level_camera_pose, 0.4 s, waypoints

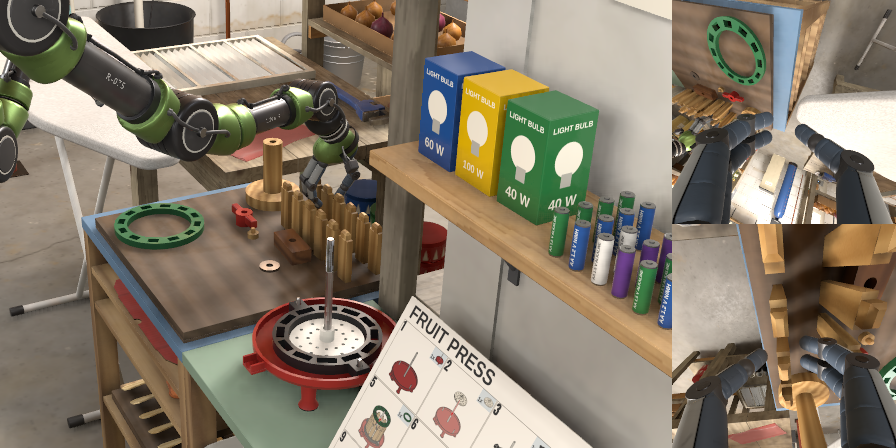R 10 876 1824, -12 98 13, -86 -4 -51, 35, tips 0 -27 145, 12 25 146, -12 25 146. L -460 739 1979, 52 85 -3, -46 31 83, 24, tips 0 21 146, 12 -20 147, -12 -20 147. Base. Camera 1773, 1 46 89, 100 -3 0
R502719706488598513414496449035t500500500i500500500m500500500 L385685745552585497454531583024t500500500i500500500m500500500 B500500500

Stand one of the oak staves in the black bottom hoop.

R503720706488598513414497449035
